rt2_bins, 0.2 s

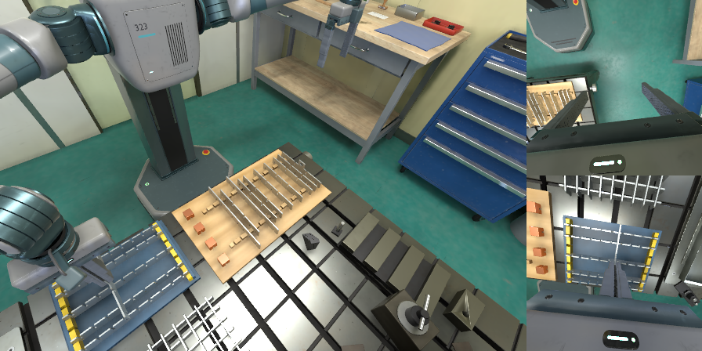R 591 -455 108, 0 0 -100, -4 -100 0, 3. L 480 448 300, 0 0 -100, 0 100 0, 128. Base. Camera 907 -340 662, -42 48 -77, 69 72 8

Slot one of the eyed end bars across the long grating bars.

0 125 94 127 128 128 128 255 128 128 128 128 128 128 0 128 128 128
